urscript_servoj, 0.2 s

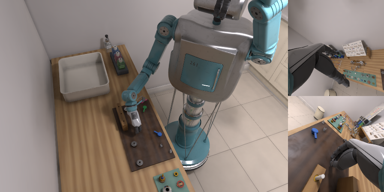R joints 1 16 0 94 45 -62 -48, 411 -233 38, 5 5 -100, 73 68 7, 4, tips 16 34 124, 24 53 125, 6 54 125. L joints 153 -9 -60 18 66 -110 26, 416 60 867, 19 0 -98, -98 0 -19, 96, tips 15 12 123, 21 -106 124, 4 -106 125. Torso joints 435. Base. Camera 1007 134 1133, -59 -31 -75, -47 88 0
servoj([0.0135, 0.2789, -0.0082, 1.6400, 0.7888, -1.0855, -0.8381]) # right
rq_move(243) # right
set_thumb([0.016, 0.034, 0.124]) # right
set_index([0.024, 0.053, 0.125]) # right
set_middle([0.006, 0.054, 0.125]) # right
servoj([2.6656, -0.1574, -1.0427, 0.3169, 1.1595, -1.9223, 0.4582]) # left
rq_move(0) # left
set_thumb([0.015, 0.012, 0.123]) # left
set_index([0.021, -0.106, 0.124]) # left
set_middle([0.004, -0.106, 0.125]) # left
set_torso([0.435])
set_base([0.000, 0.000, 0.0000])

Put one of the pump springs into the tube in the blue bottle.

servoj([-0.0782, 0.3145, 0.0647, 1.7793, 0.7929, -1.1180, -0.7592]) # right
rq_move(255) # right
set_thumb([0.016, 0.040, 0.122]) # right
set_index([0.022, 0.050, 0.124]) # right
set_middle([0.006, 0.050, 0.124]) # right
servoj([2.6655, -0.1561, -1.0421, 0.3221, 1.1600, -1.9243, 0.4613]) # left
